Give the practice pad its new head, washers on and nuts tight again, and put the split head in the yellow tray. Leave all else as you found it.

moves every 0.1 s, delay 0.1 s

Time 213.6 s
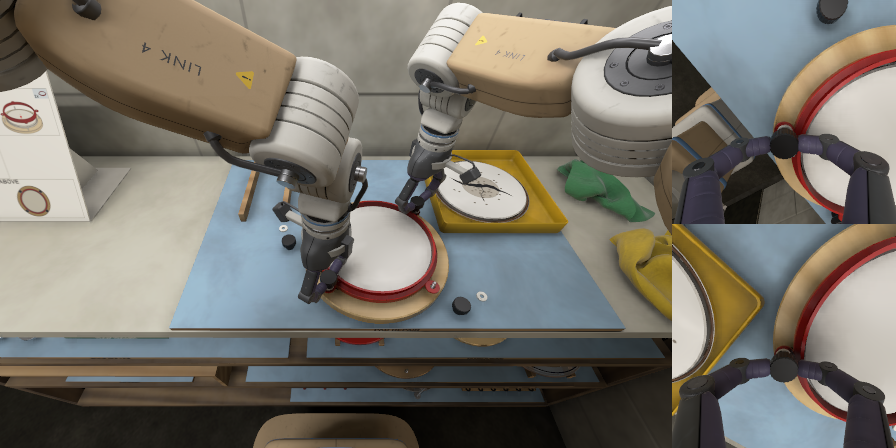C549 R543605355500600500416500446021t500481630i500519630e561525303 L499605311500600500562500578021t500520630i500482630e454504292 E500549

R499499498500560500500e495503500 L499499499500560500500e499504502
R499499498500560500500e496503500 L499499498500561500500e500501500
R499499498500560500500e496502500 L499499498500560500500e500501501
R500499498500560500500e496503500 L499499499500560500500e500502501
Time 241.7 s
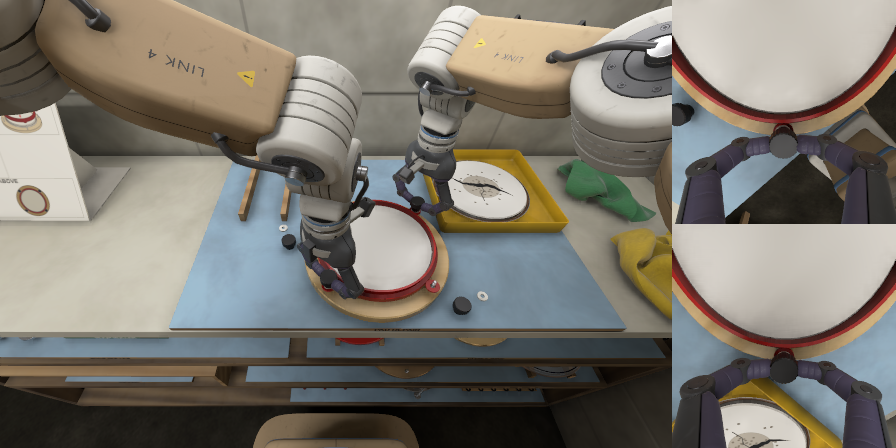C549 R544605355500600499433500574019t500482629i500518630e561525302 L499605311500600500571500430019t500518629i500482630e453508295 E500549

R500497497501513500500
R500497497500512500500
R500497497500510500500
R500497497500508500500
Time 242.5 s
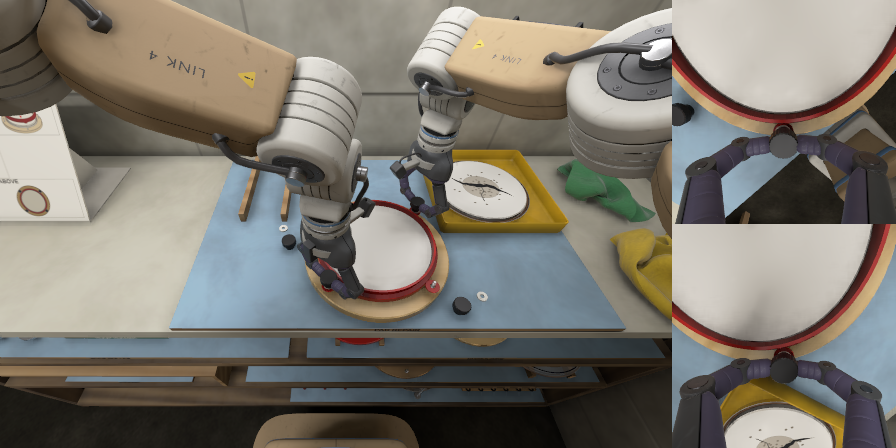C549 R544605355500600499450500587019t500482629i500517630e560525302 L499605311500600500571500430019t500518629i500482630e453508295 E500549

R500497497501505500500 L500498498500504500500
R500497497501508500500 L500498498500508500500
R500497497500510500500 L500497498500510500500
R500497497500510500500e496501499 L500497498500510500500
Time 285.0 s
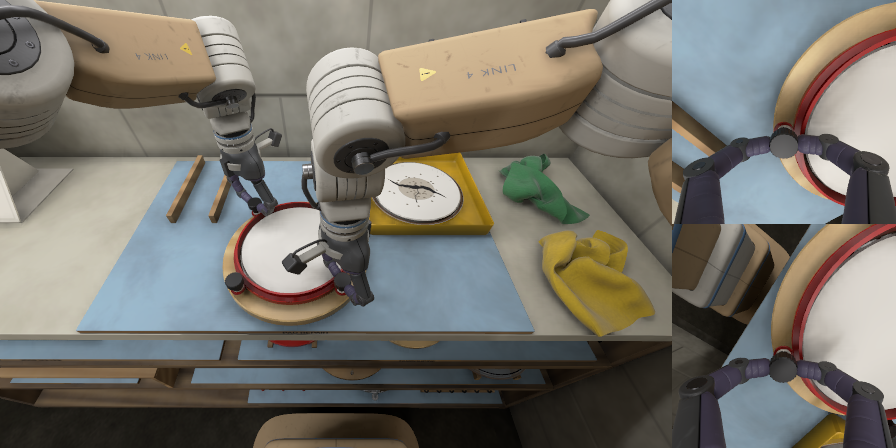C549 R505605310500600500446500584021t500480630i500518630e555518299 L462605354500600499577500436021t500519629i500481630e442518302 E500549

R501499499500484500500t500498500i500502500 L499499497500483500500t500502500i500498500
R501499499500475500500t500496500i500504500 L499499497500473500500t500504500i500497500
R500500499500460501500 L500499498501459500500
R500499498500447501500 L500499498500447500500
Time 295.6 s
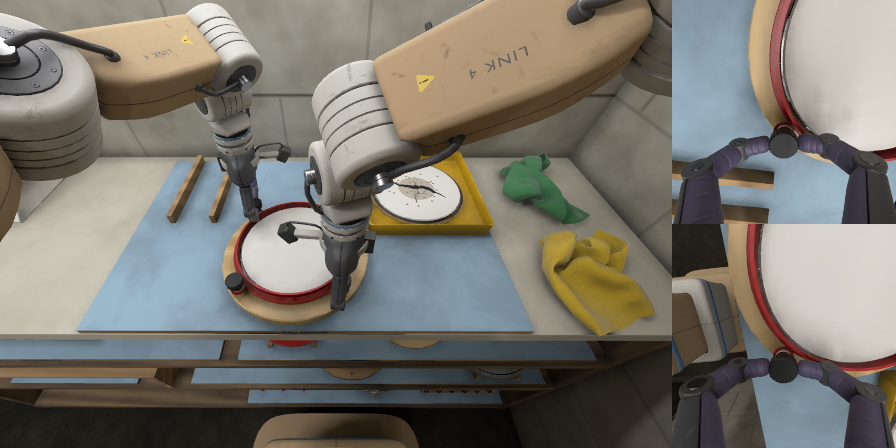C549 R505605310500600500515500599024t500479630i500520631e550505293 L461605354500600500517500401024t500520631i500480631e442526304 E500549

R501499499500540500500t500508496i500487493 L501499498500539500500t500491495i500516491
R501499498500553500500t500512494i500483490 L501498497500553500500t500490494i500517490
R501498498500558500500 L501498496500558500500t500489495i500517491
R501498498500560500500t500511495i500483491 L500498496500560500500
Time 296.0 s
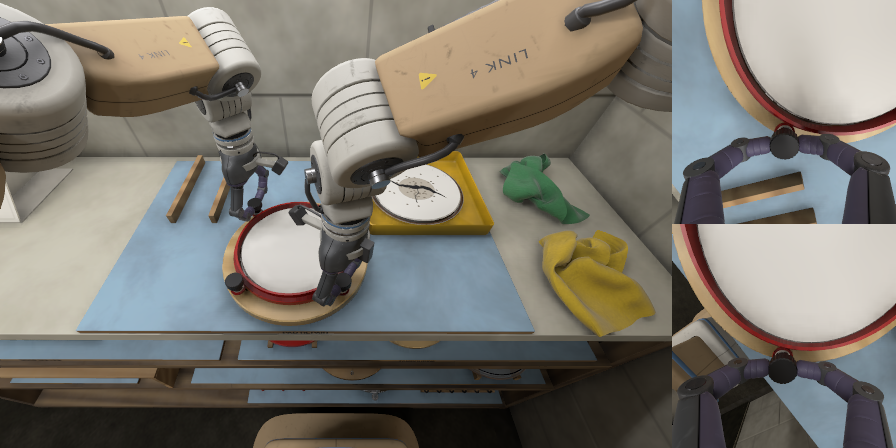C549 R505606310500600500564500577021t500480629i500518630e552508295 L462606354500600500463500407021t500520629i500482630e442523303 E500549

R501498498500561500500 L500498496500561500500e502498499
R501498498500560500500 L501498496500560500500i500518491e504503500
R501499498500561499500 L501498496500561500500e503504501
R500499498500561499500 L500498496500560500500e503504501
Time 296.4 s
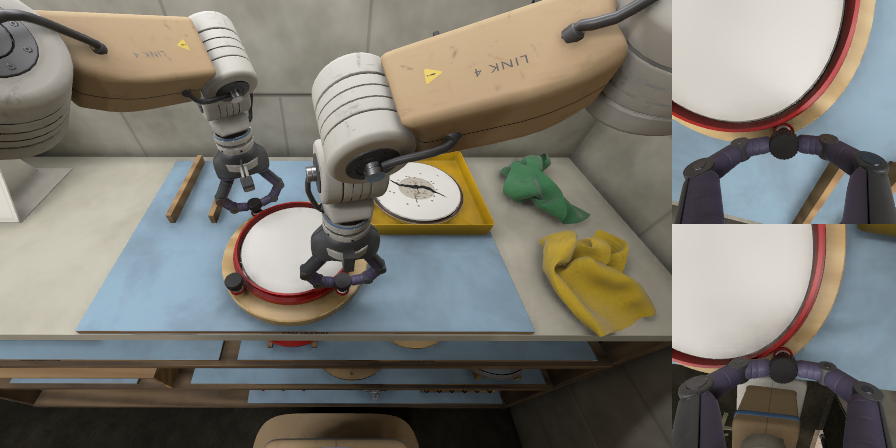C549 R505605310499600500600501498021t500480630i500518630e555513297 L462605354500600500404500471020t500519629i500482630e441521302 E500549

R500498498500560500500e499505502 L500498496500559500500e503504500
R500499498500560500500e499502500 L500499496501560500500e503504500
R500499498500561500500e498501500 L500499496501561500500e504503499
R500498499500560500500e498501500 L499498496500559500500e504502500
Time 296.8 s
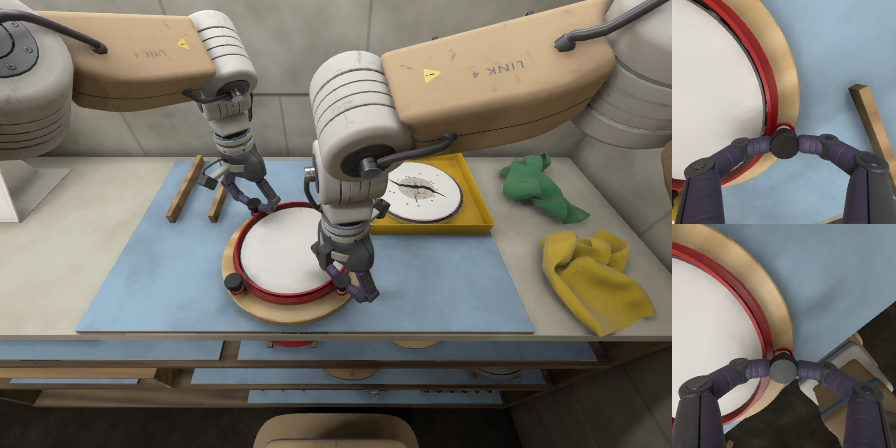C549 R505605310500600500560500420021t500481629i500518630e555516298 L462605354500600500418500557020t500519629i500482630e441521302 E500549

R500499499500561500500e498502500 L499498496500561500500e504503500
R499499499500560500500e497501499 L499499497501560500500e503504501
R499498499500561500500e498502500 L499499497501561500500e503504500
R500499499500560500500e498502500 L499499497500559500500e503502500
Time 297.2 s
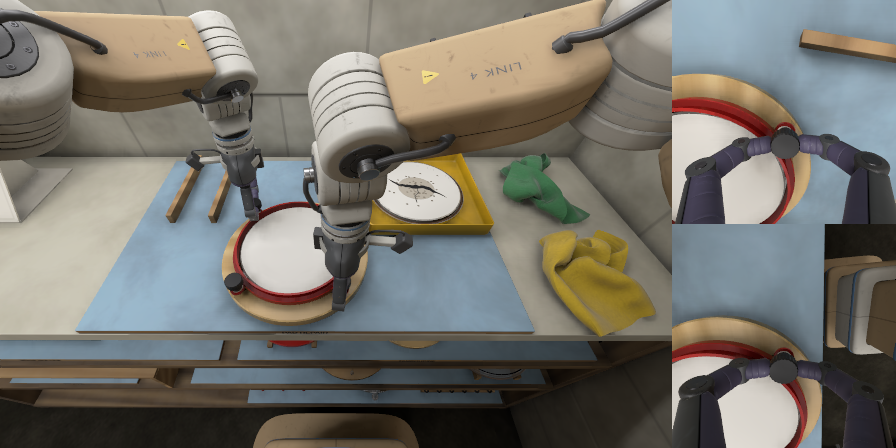C549 R505606310500600500487500401021t500481629i500518630e554516299 L462605354500600500482501598020t500520630i500483630e441521302 E500549

R500499500499560500500e498501500 L499499497500559500500e503502500
R500498500499559500500e499502500 L499499498500560500500e504503501
R500499500500560500500e499501500 L499499498500560500500e503504501
R500499500500560500500e500502500 L499498498501559500500e502504501
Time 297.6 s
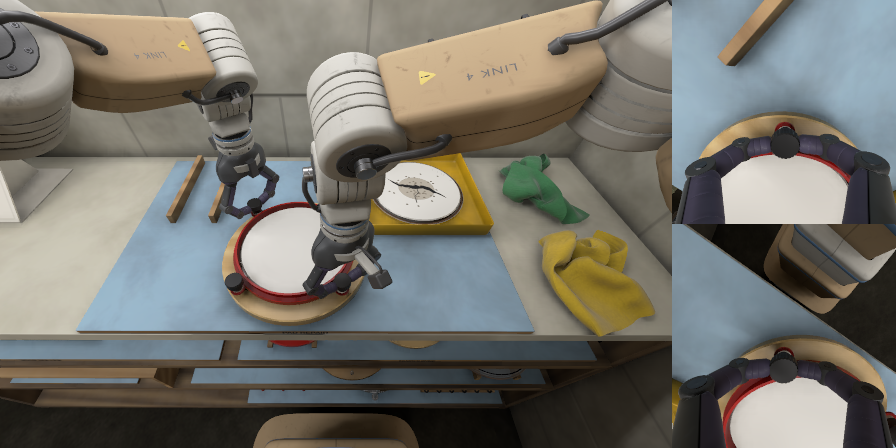C549 R505606310500600500414500448021t500481629i500518630e554516299 L461606354500600500565500576020t500520630i500483630e441521303 E500549

R500499500500561500500e499501500 L500499498501561500500e502504501
R500499500500561500500e500503501 L500499498500561500500
R501499500500560500500e500501500 L500499498500560500500
R501499500500556500500 L500499498500556500500
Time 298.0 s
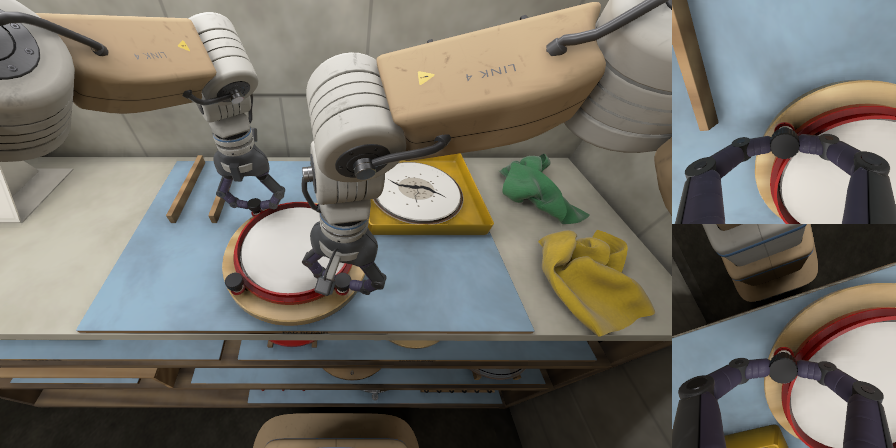C549 R505606310500600500410500544020t500480629i500518630e554517299 L461606354500600500599500485020t500520629i500483630e441521303 E500549

R501499500500537500500 L500498498500536500500
L500498498500514500500
L501499498
hold
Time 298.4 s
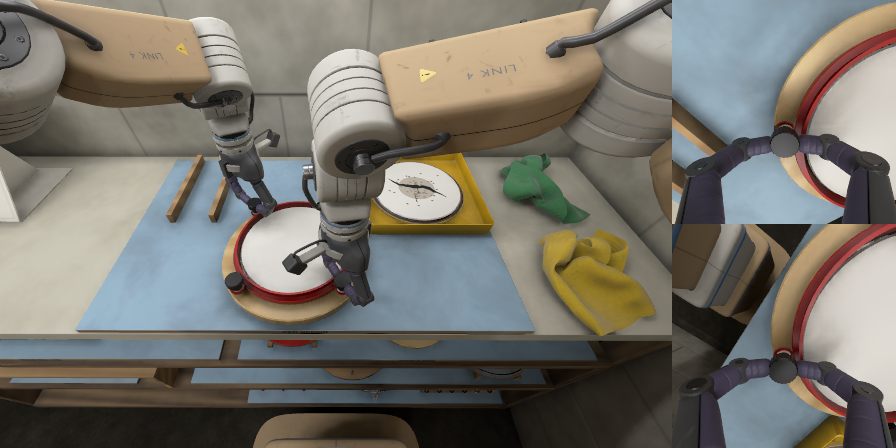C549 R505605310500600499446500584021t500480629i500518630e555518299 L461605354500600500578500437020t500520629i500483630e441517302 E500549

Rt500508496i500486493 Lt500492496i500513493
R501499499500499500500t500503499i500495498 L501498498500499500500t500497499i500505498
R501499499500496500500t500499500i500501500 L501498498500496500500t500501500i500499500
R501499499501491500500t500497500i500503500 L501499498500491500500t500503500i500498500
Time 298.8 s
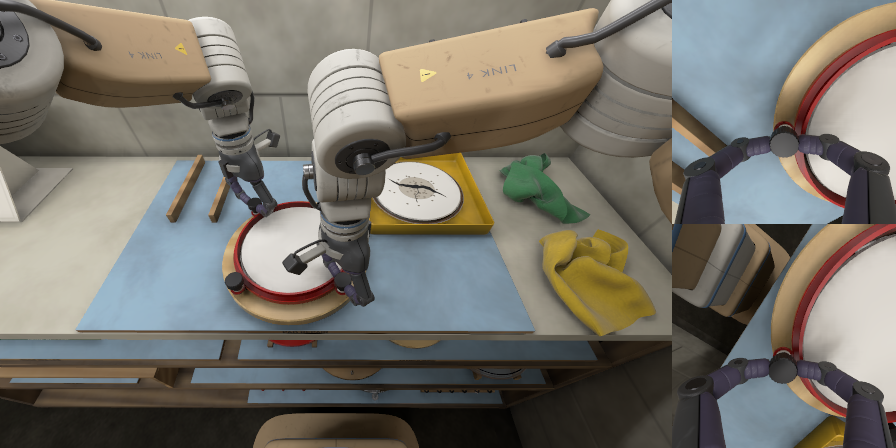C549 R505605310500600499445501583022t500479630i500518630e555518299 L461605354500600500579500438022t500520630i500481631e441517302 E500549

R501499499501484500500t500496500i500504500 L501499499501485500500t500504500i500497500
R501499499500466500500 L500499499501472500500
R500499498500449500500t500499500e496488495 L500499498500459500500t500501500
R500498498500441500500 L500498497500452500500i500498500
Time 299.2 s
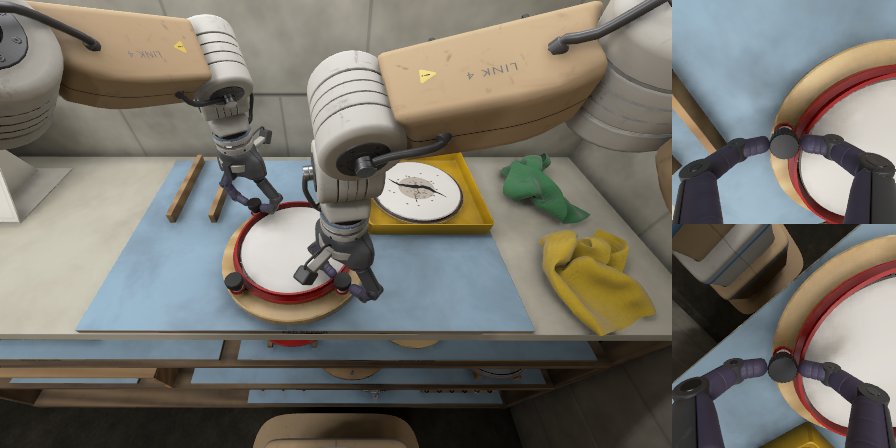C549 R505605310500600500417500556030t500476630i500522631e554516299 L461605354500600500594500467029t500524630i500478631e440519302 E500549

R501498498500441500500t500501500i500501500 L500498497500453500500
R501499499500440500500 L500499497500453501500
R501499499500441500500e495488493 L501499497499453501500
R501499498500439500500 L501499497500451500500
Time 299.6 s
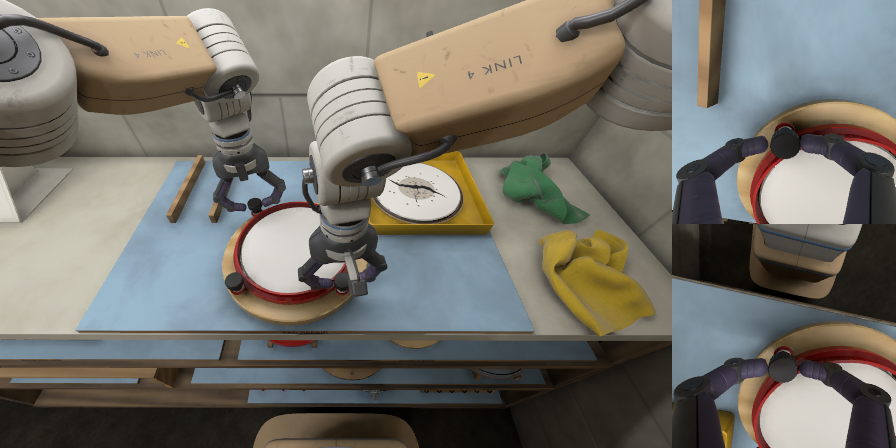C549 R505606310500600500404500473030t500476630i500523631e553511296 L461606354500600500593500536030t500524630i500477631e441523303 E500549

R501498498500440500500 L500499497500452500500e503504501
R500498499500441500500 L499499497500453500500
R501499498500440500500 L500498497500452500500e504502499
R501499498500440500500e499499499 L500499497500452500500e502501499
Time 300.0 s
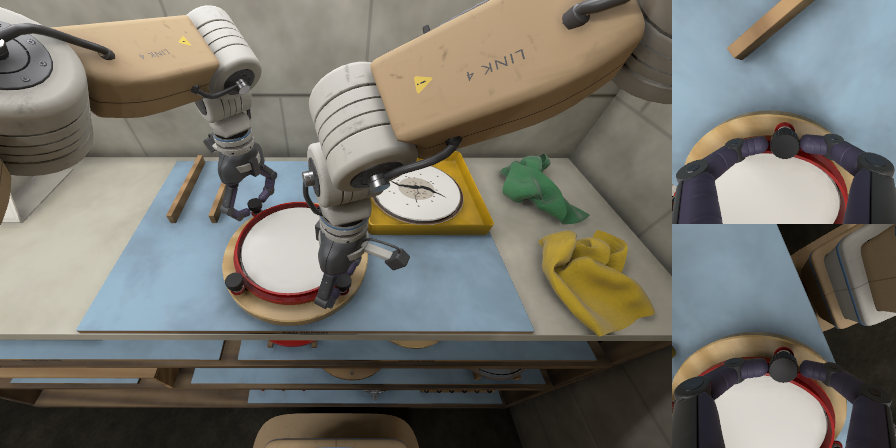C549 R505606310500600500460500408030t500476630i500523631e550506293 L462606354500600500547500588030t500524630i500477631e442525303 E500549

R501498499500443500500 L500499497500455500500
R501498500500464500500 L500499498500471500500e503502500
R501499499500488500500e501503502
hold
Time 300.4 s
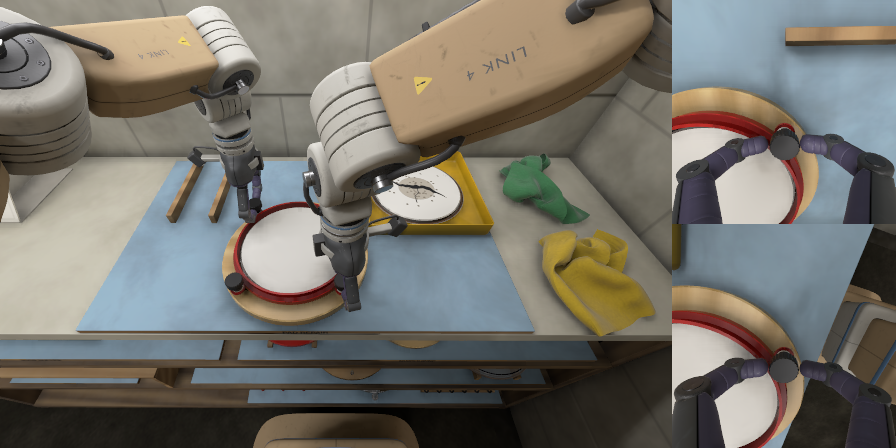C549 R505606310501600500523500403030t500476630i500523631e549504292 L462606354500600500498500600030t500524630i500477631e442525303 E500549

hold
R500497499t500505500i500495500 Lt500495501i500505500
R501497499500501501500 L501498497500501500500
R501497499500502501500i500495500 L501497498500502500500t500496500i500505500
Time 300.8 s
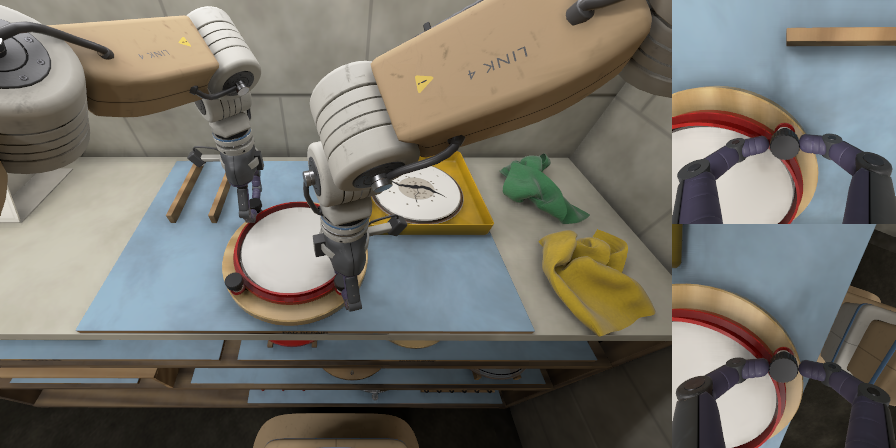C549 R505605310500600500524500403025t500479630i500521631e550505292 L462606354500600500497500600026t500521630i500479631e442524303 E500549

R501498499500502500500t500503498i500493497 L501498497t500501499i500501499
Rt500513492i500478486 L500499497500501501500t500491494i500516491
R501499499501501500500t500522485i500467473 L500499497500501501500t500481488i500529479
R501499499501502500500t500524482i500464469 L500498498501502500500t500474482i500536469
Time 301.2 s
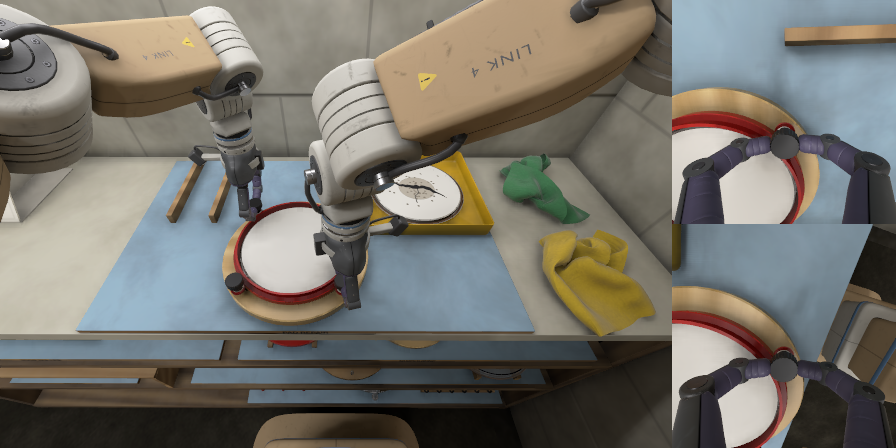C549 R505605310500600500522500403022t500481630i500519630e551505293 L462606354500600499499501600021t500520629i500482630e443524303 E500549

R501498499500503500500t500526482i500463468 L500497497501503500500t500476483i500534471
R501498499499508500500 L500497497500506500500t500475483i500536471
R501498498500514500500i500462467 L500497497500510500500
R501498498500517500500 L500497497500513500500
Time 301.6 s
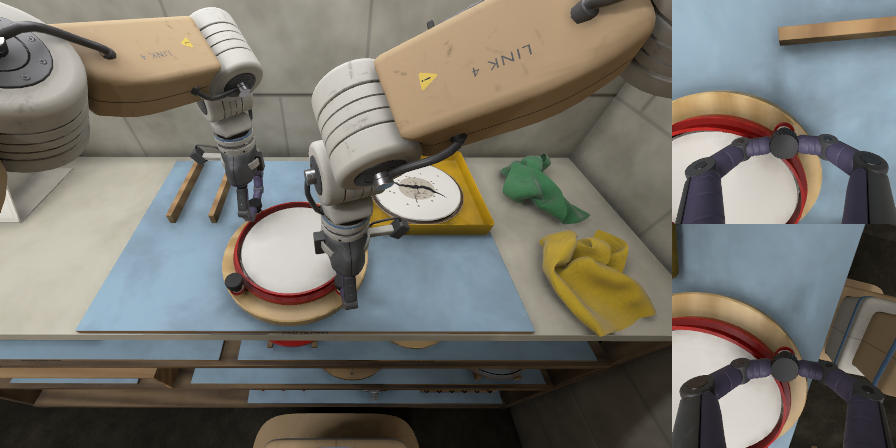C549 R505605310500600500514500401021t500482630i500519631e551505293 L462606354500600500506500600019t500518629i500482629e442524303 E500549

R501499498499518500500 L500498497500514500500
R501499499499518500500 L500498497500514500500
R501499499500518500500 L500498497500514500500
R501499498500518500500 L500498497500513500500
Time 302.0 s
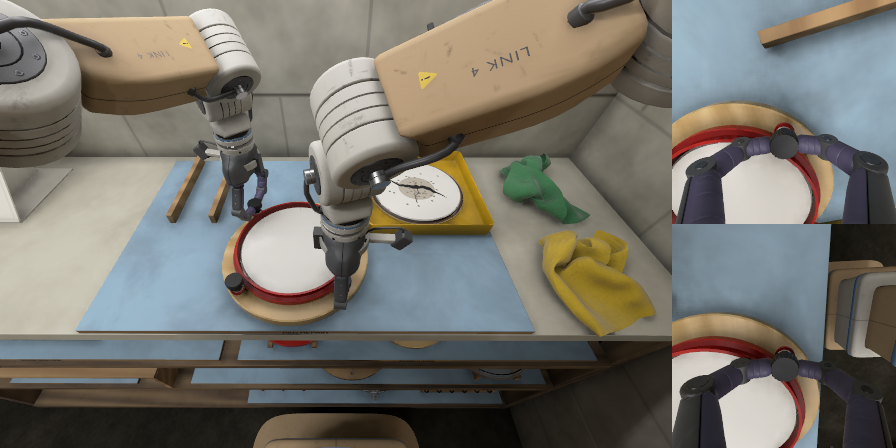C549 R505605310500600501488501401020t500482630i500519631e551507294 L462606354500600500525500597019t500518629i500483630e442523303 E500549

R501498498499518500500 L500498497500513500500
R501498498499517500500 L500498497500514500500
R501498498499517500500 L500498497500514500500
R501498498499518501500 L500498497500514500500
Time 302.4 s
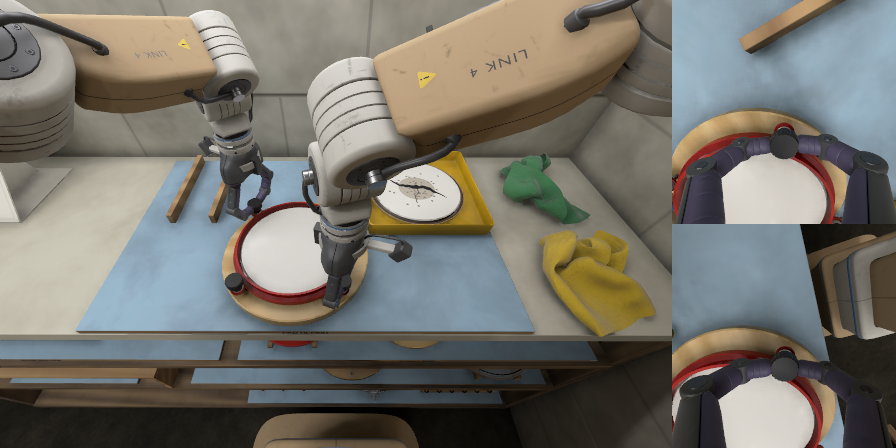C549 R505605310501600501464501407020t500482630i500518631e552508295 L462606354500600500544500590019t500518629i500483630e441522302 E500549

R501498498499518501500 L500498497500514500500
R501498498499513500500e500502501 L500498497500510500500
R500498499499509500500 L500498497500507500500
R500498499500507500500 L500498497500506500500
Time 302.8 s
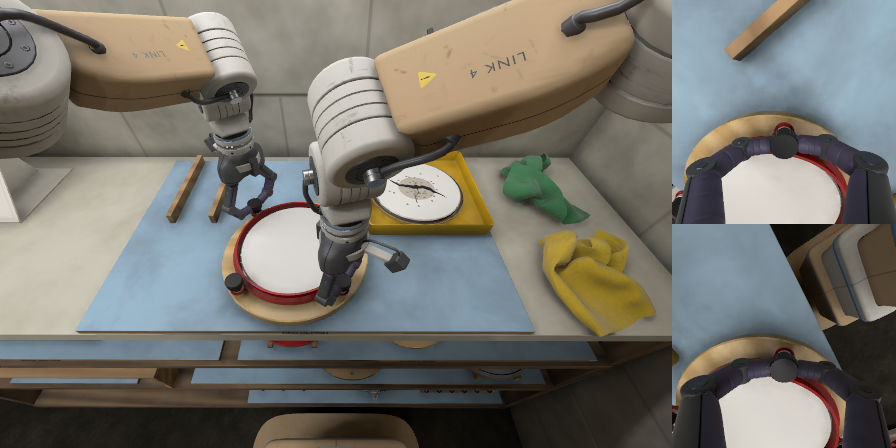C549 R505605310501600500445500416019t500482630i500517631e552509295 L462606354500600500557500582019t500518629i500483630e441521302 E500549

R500498499500507501500 L500498497500506501500e505506501
R500497499500507501500 L500498497500506500500
R500497499500507500500 L500498497500505500500
R501498500500506500500 L500498497500505500500
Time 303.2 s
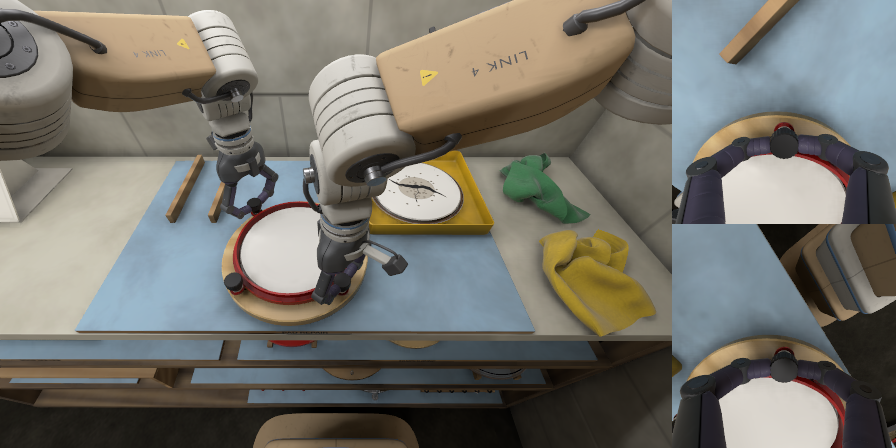C549 R505605310500600500438500421019t500482630i500518631e553510296 L462605354500600500562500578019t500518629i500483630e441521302 E500549

R501498500500505500500 L500498497500505500500
R501497500500505500500 L500498497500504500500
R501497500500505500500 L499498497500504501500
R501497500500505500500 L499498497500505501500
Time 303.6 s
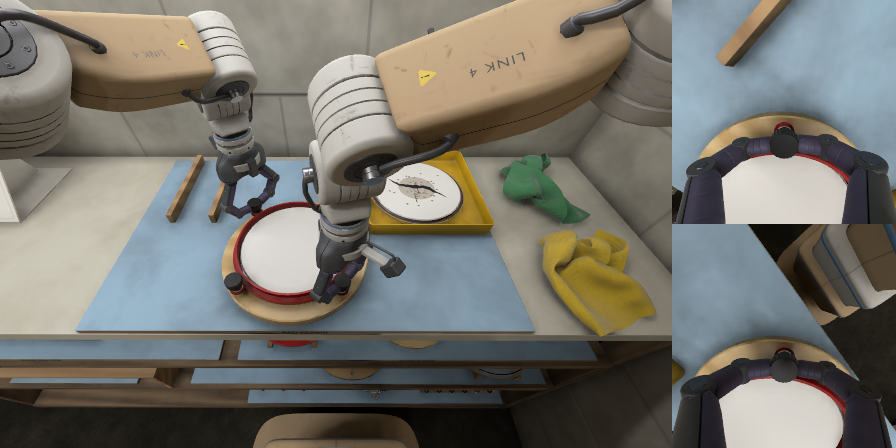C549 R505605310500600500434500425019t500482630i500518631e553510296 L462605354500600500566500575019t500519629i500483630e441521302 E500549

R501497500501505500500 L499498498500504500500
L499498497500504500500
R501497500500503500500
R501497500500503500500
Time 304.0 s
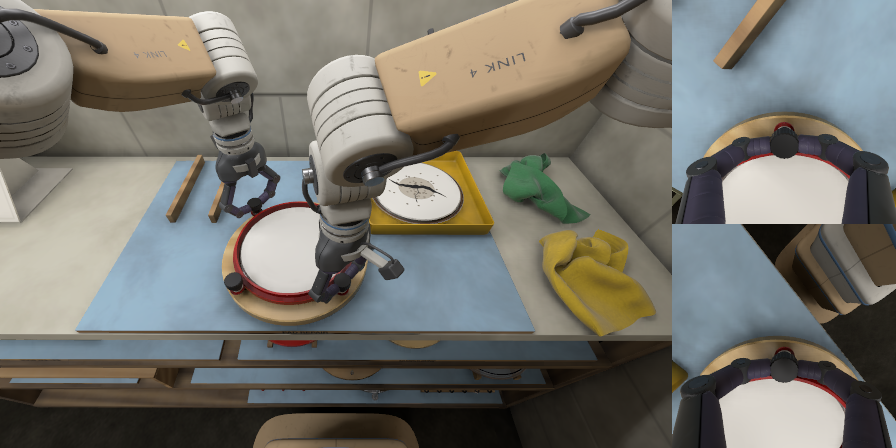C549 R505605310500600500431500427019t500482630i500518631e553510296 L462605354500600500569500572019t500519629i500483630e441521302 E500549

R501497500500503500500 L500498498500503500500
R501497500500503500500
hold
hold
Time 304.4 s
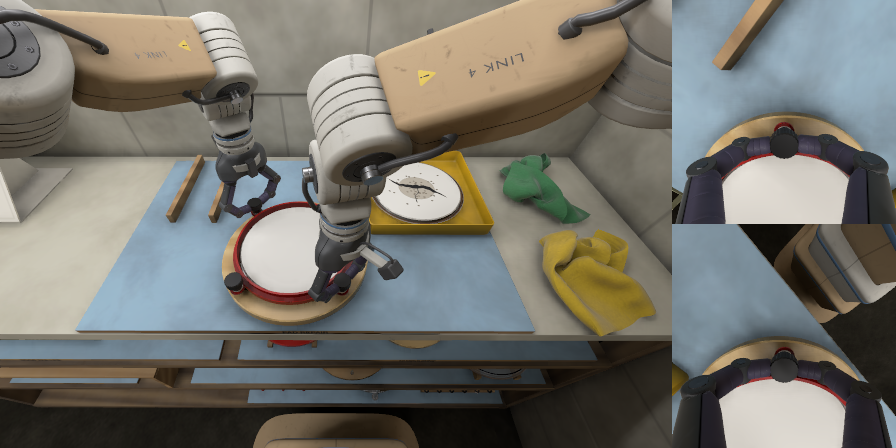C549 R505605310500600500430500429019t500482630i500518631e553511296 L462605354500600500570500571019t500518629i500483630e441521302 E500549

Rt500514492i500477487 Lt500486492i500522487
R501497500500500500500t500500501i500499501 L499498497500500500500t500501500i500501501
R501498500500498500500t500498500i500501500 L500498497500498500500t500502500i500499500
R501499500501497500500t500496499i500503499 L500499498500497500500t500503500i500497500
R501499499501497500500t500491500i500508499 L500499498500497500500t500508500i500490499
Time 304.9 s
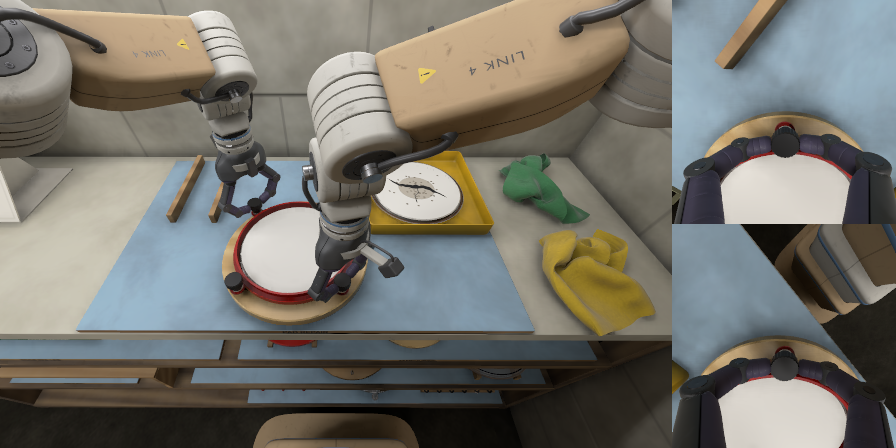C549 R505605310500600500431500427024t500480630i500520632e553510296 L462605354500600500568500573024t500522630i500481631e441520303 E500549

R501498499500497500500t500484504i500518504 L500497498500498501500t500517505i500480505
R500492499500502500500i500517504 L500490498500502501500t500513505i500484505
R501485498500507500500t500493503i500509503 L500481497501507500500i500492503
R502474498500506500500i500501501 L498469494501506500500t500500501i500499501
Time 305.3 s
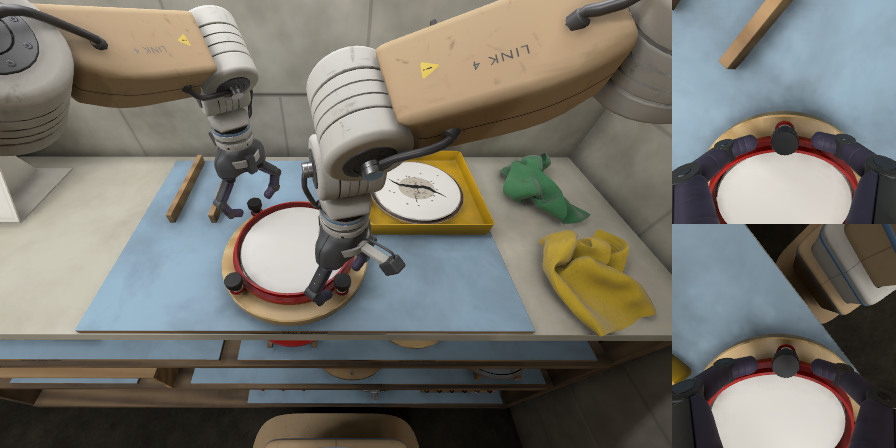C549 R505603310500600500431501428055t500465634i500537635e553510296 L461603354500600500569501573056t500537635i500464635e442520302 E500549

R505465498 L494460489t500499500
R512461498e515475490 L486459477499500500500
R521462497e521475490 L479465467
R525465498e525478491 L475469464
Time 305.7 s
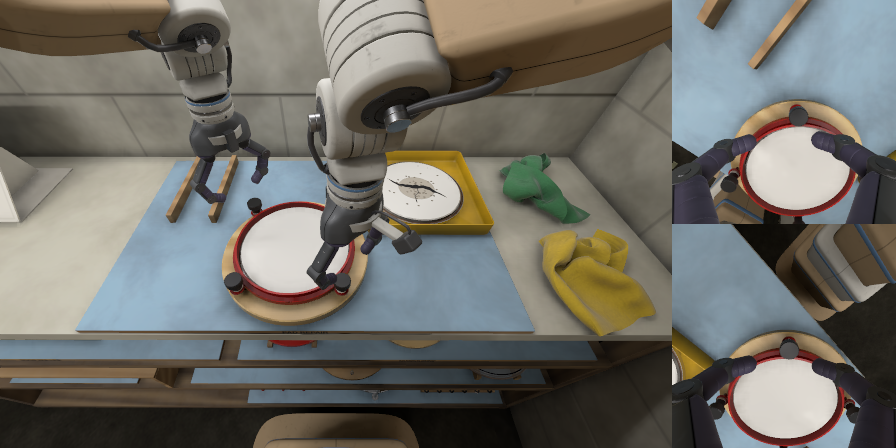C549 R508591310500600501428501430055t500464635i500536635e557502293 L459589350500600501571500570055t500536635i500464635e435508299 E500549

R525470498e524483492 L476473466
R522477498e519488493 L481479471499500500500e473482483
R518482498e515490494 L485484476e480485485
R513487498 L488488482
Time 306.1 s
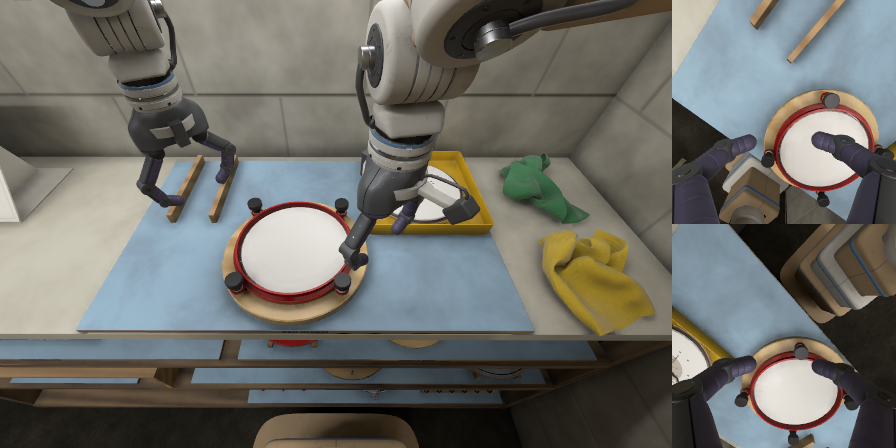C549 R518578310500600500428500430055t500464635i500536636e568493289 L448577335500600501572499570055t500536635i500464635e418497291 E500549

R509491499 L493491488
R505495499 L497495493
hold
hold
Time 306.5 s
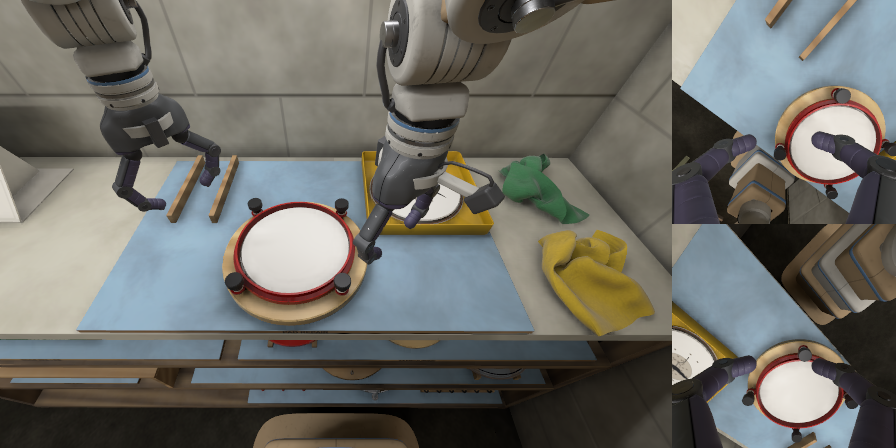C549 R521575310500600500428500430055t500464635i500536636e571491288 L445575332500600500572500570055t500536635i500464635e413495287 E500549

hold
hold
hold
L501498500
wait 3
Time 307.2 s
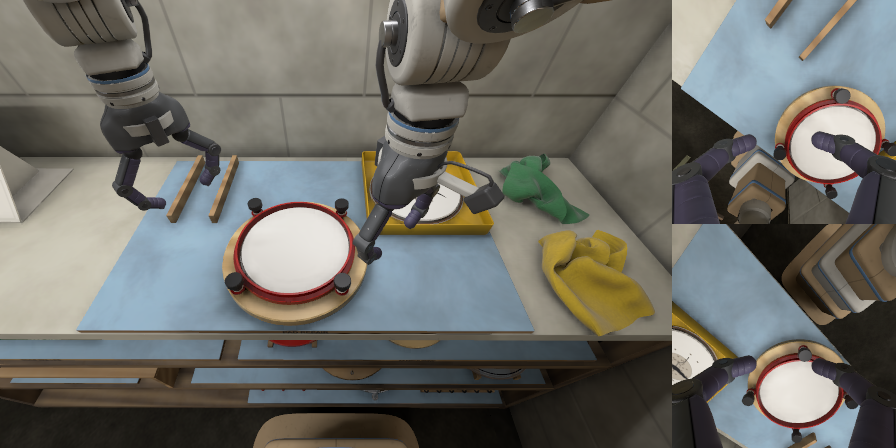C549 R521575310501600500428500430055t500464635i500536636e571491288 L445575332500600500572500570055t500536635i500464635e413494287 E500549

hold
hold
hold
hold
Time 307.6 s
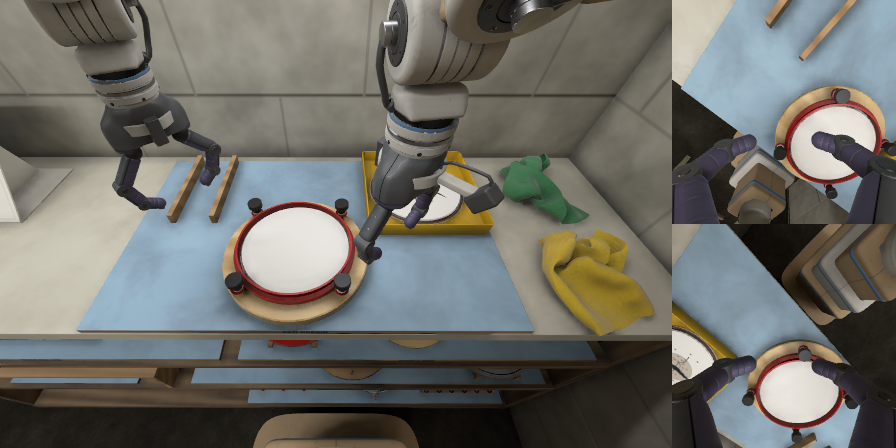C549 R521575310501600500428500430055t500464635i500536636e571491288 L445575332500600500572500570055t500536635i500464635e413494287 E500549

hold
hold
hold
hold
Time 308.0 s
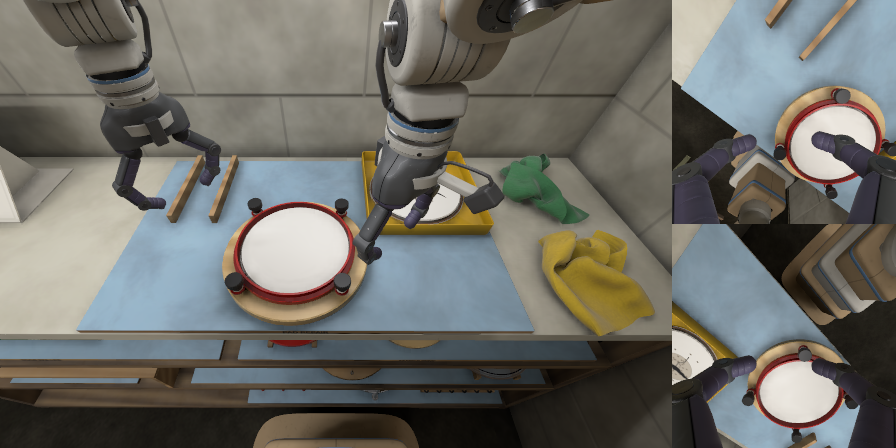C549 R521575310501600500428500430055t500464635i500536636e571491288 L445575332500600500572500570055t500536635i500464635e413494287 E500549

done
